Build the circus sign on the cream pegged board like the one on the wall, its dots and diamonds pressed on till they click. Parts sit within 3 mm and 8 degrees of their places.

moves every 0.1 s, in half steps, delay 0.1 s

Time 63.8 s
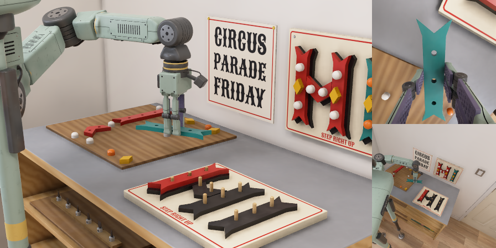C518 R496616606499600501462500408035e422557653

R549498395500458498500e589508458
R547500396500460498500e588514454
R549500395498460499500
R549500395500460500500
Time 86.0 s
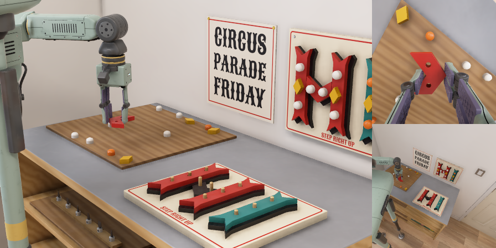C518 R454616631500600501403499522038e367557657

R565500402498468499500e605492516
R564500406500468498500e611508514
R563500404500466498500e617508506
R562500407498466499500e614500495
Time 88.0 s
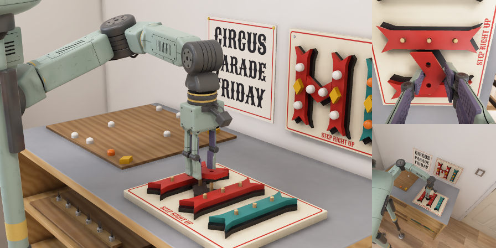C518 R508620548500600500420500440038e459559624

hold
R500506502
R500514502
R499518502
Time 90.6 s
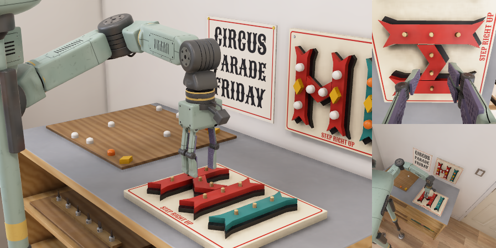C518 R507618555501600500420500440051e453558631

R476492613
R476496613
R476500613
R477500617
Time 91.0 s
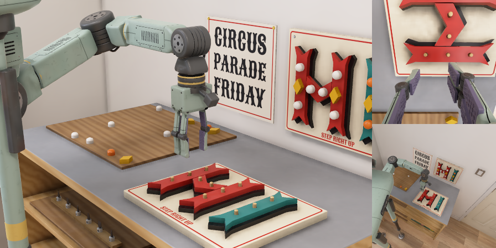C518 R502616578501600500420500440051e437559645

R477500615500498502500
R477500615
R476502613
R477500615
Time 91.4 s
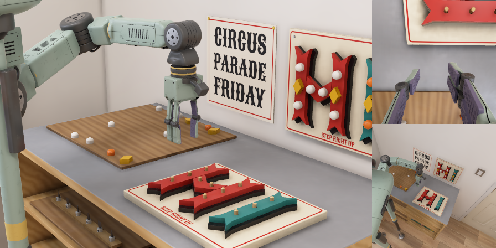C518 R498616598500600499421500439051e425561652

R477500615
R477500615
R476502613
R477504615
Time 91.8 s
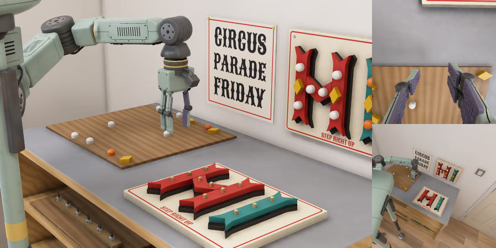C518 R492616625500600499421500439051e407564659

R477506615
R476512611
R475522609
R482532585
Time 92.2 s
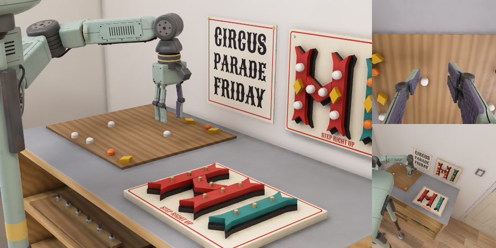C518 R487618648500600499421499439051e397568662

R490536554
R496530526
hold
R500504500
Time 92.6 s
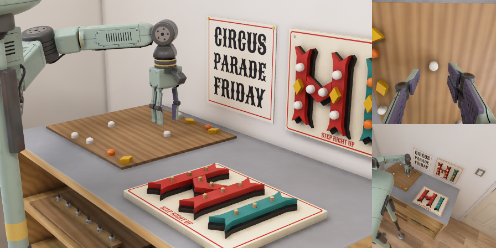C518 R485624658500600499421499439051e395571663

hold
hold
hold
R502510500500500500481e500512502
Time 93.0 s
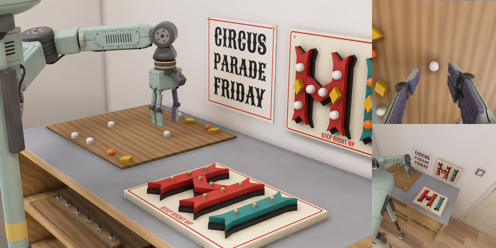C518 R485624658500600500421500439051e395571663

R501522498
R501534498
R500538498
R500534500
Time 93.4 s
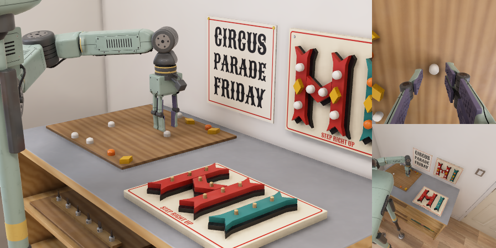C518 R485630658500600500421500439033e395575663

R500524502
R500512500
R500506500
hold
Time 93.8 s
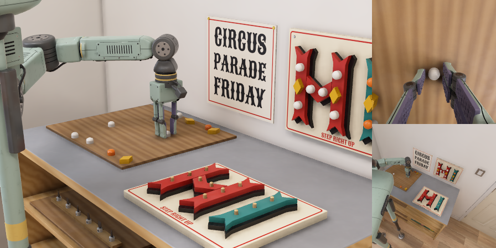C518 R485634658500600500421500439032e395576664

hold
R500500500500500500478
hold
hold
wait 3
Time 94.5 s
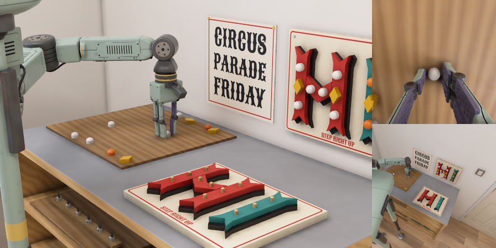C518 R485634658500600500421500439025e395576664

hold
hold
hold
hold
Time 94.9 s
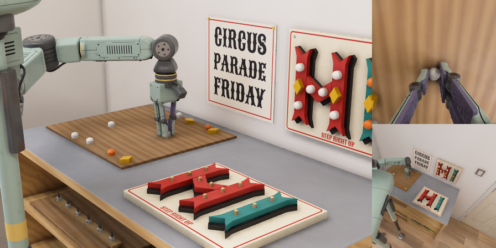C518 R485634658500600500421500439019e395576664

R500496500
R500482500
R500464498
R504442491
R507426478
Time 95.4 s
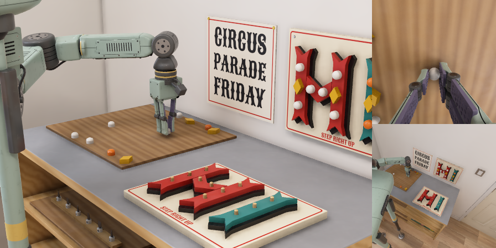C518 R485629657500600500421500439019e395573663

R515428451
R521440425
R527462407
R529478400
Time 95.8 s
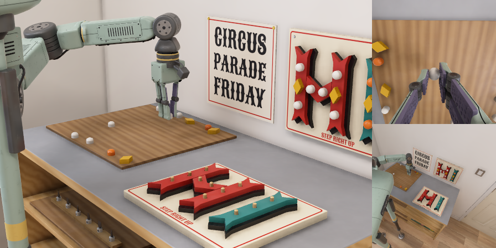C518 R488615646500600500421500439019e402566661

R531492398
R532496393
R534500393
R532500393
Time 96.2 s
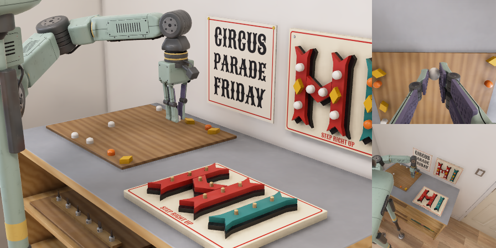C518 R495613625500600500421500439019e413562657

R530500396
R530500396
R532500393
R532502393
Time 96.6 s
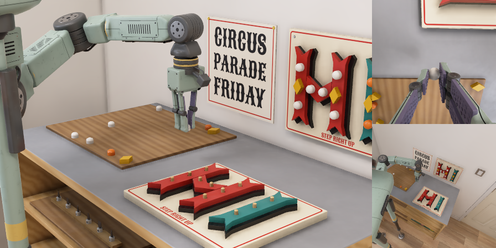C518 R501613603500600500421500439019e428560651

R530502396
R530502396
R529504400
R529508407500502498500
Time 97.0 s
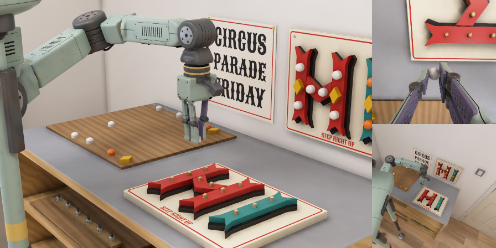C518 R507614585499600500421500439019e439558643

R520512431
R511514460
R504510483
hold
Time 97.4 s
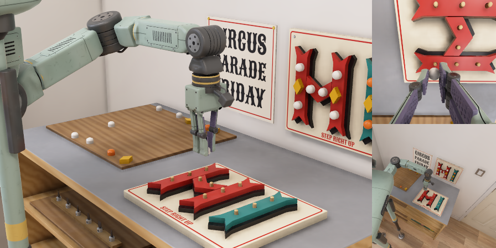C518 R511616569500600500420500440019e449559635

hold
hold
R500510502
R500522500
R500530500
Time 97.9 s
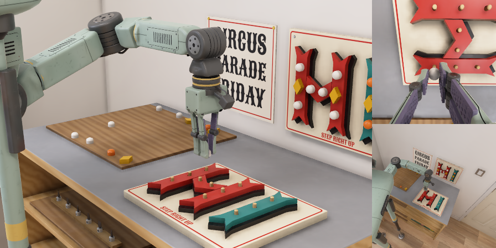C518 R511618569500600500420500440019e449560635

R500528500
R500524500
R500520500
R500516500
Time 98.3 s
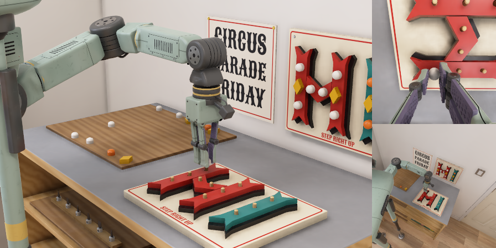C518 R511623569500600500420500440019e450562636

R500516500
hold
hold
hold
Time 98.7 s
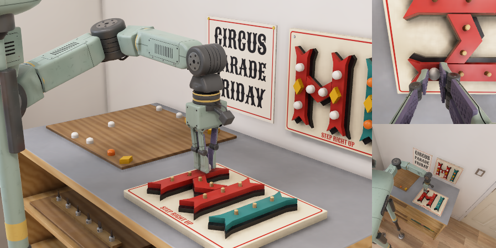C518 R511626569500600500420500440019e450563636

R500500500500500500512
hold
hold
hold
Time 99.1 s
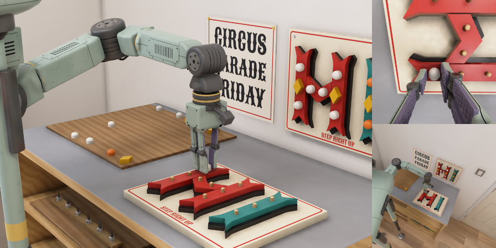C518 R511626569500600500420500440031e450563636

R500498500
R500482500
R501462504
R501450522e487488507
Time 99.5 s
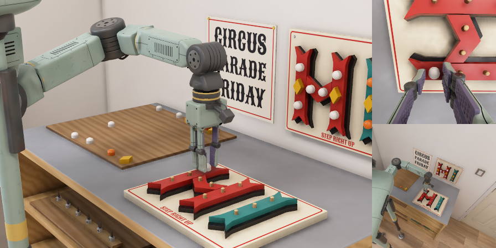C518 R511623569500600500420500440031e450562636

R501454547e476494520
R503466582500502500500e461496534
R505480604500504500500
R506490616500506502500
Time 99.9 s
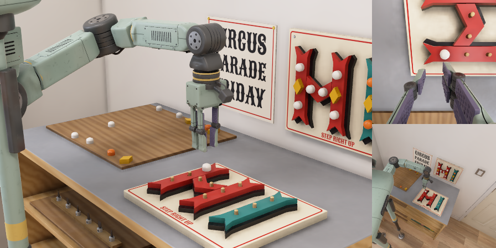C518 R512615584500600500419500441031e442560642

R506496618500506502500
R506500618500506500500
R506502616500506500500
R506500618502506500500
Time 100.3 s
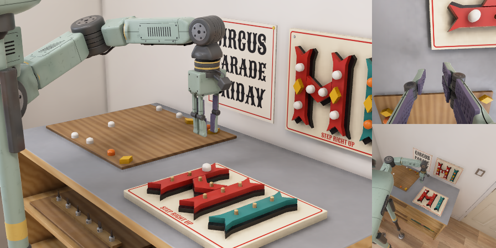C518 R513614608500600499417499444031e433563649

R506500618502506500500
R505500620502506500500
R504502618500506500500
R506502618500506500500
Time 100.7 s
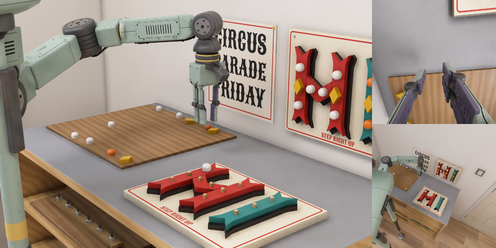C518 R514614633500600499414500448031e427565653

R507502620502506500500
R506506616502506500500
R506512616502506500500
R505524614502506500500
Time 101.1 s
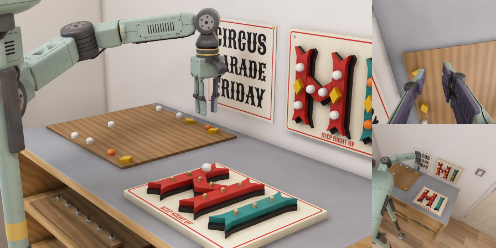C518 R515615657500600499412499452031e426567654

R506534599
R505540571
R504540534
R502526510
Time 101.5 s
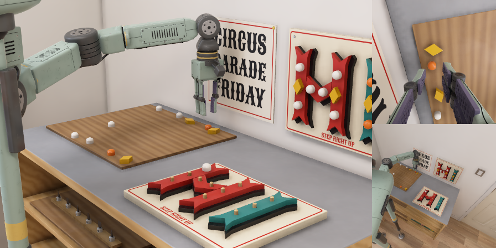C518 R516622672500600499412499453031e428571654

hold
hold
hold
hold
hold
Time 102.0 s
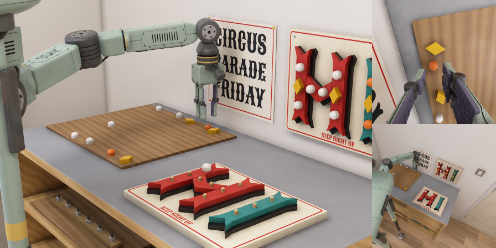C518 R516624673500600500412500453031e428572654

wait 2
R501512498
R503524497
R503534497
R502538500
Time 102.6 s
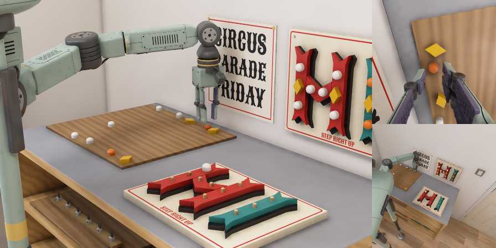C518 R516628672500600500412500453031e428574654

R500534500
R500526500
R500514500
hold
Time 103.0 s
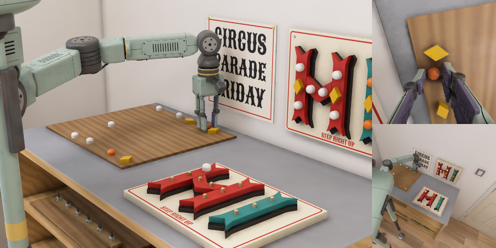C518 R516634672500600500412500453031e428577655

hold
hold
R500500500500500500479
hold
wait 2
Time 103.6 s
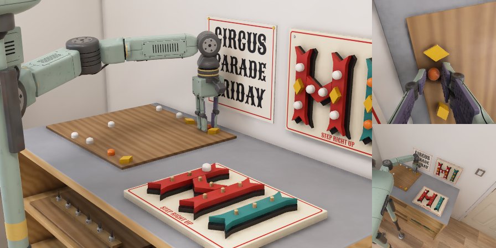C518 R516634672500600500412500453021e428577655

hold
hold
hold
hold
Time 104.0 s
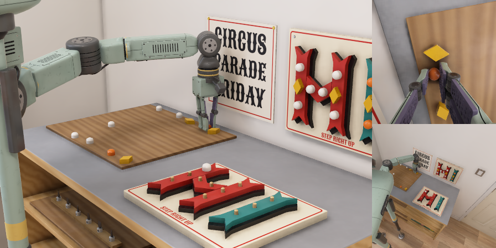C518 R516634672500600500412500453019e428577655

R500490500
R500472500
R502446491
R505424478
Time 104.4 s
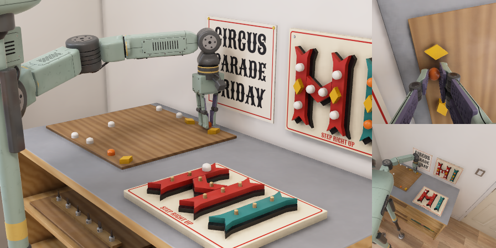C518 R516630672500600500412500453019e428576655

R509420454
R513434427
R519456401
R520474388
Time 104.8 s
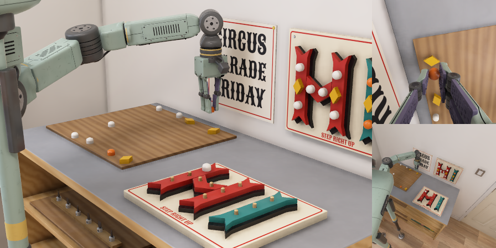C518 R518616661500600500412501453019e429568653

R522492388
R521496386
R523500383498502500500
R521500386
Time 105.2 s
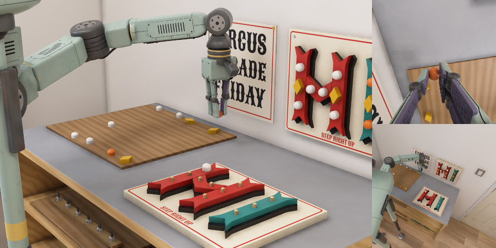C518 R524614634500600501411500454019e435565648

R521500386
R521500386
R523500383
R521500384
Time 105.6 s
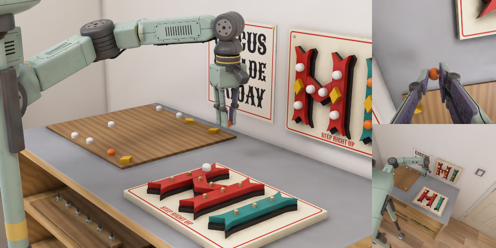C518 R528614611500600500411500454019e444564642

R521500386
R521500386
R522500388
R523500383
